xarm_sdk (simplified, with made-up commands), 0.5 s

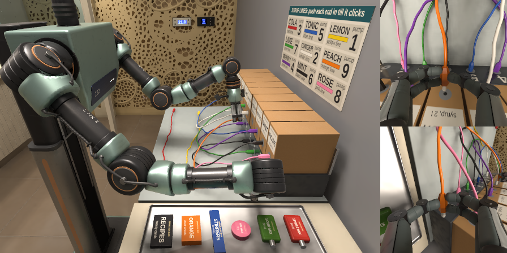R 614 -182 95, 4 72 -69, -3 69 72, 8, tips 0 -14 130, 12 11 131, -12 11 131. L 616 141 148, 15 -10 -98, 7 99 -9, 8, tips 0 15 130, 12 -10 132, -12 -10 131. Base. Camera 455 -738 592, -5 88 -47, 100 4 -3
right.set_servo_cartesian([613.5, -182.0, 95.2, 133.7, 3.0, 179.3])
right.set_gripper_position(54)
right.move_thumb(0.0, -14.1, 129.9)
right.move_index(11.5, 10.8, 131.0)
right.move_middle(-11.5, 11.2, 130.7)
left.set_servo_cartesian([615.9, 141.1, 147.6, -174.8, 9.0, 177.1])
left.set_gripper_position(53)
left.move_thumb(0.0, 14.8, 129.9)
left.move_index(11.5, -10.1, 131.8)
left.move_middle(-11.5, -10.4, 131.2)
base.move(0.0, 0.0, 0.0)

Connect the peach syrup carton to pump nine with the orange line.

right.set_servo_cartesian([622.6, -124.5, 40.4, 133.9, 2.9, 179.4])
right.set_gripper_position(0)
right.move_thumb(0.0, 4.9, 115.7)
right.move_index(11.5, -6.0, 119.1)
right.move_middle(-11.5, -5.6, 120.7)
left.set_servo_cartesian([624.5, 141.2, 136.2, -179.9, 3.8, 176.4])
left.set_gripper_position(0)
left.move_thumb(0.0, -5.0, 115.7)
left.move_index(11.5, 6.9, 120.5)
left.move_middle(-11.5, 6.7, 120.0)
base.move(-0.1, 0.0, 0.0)
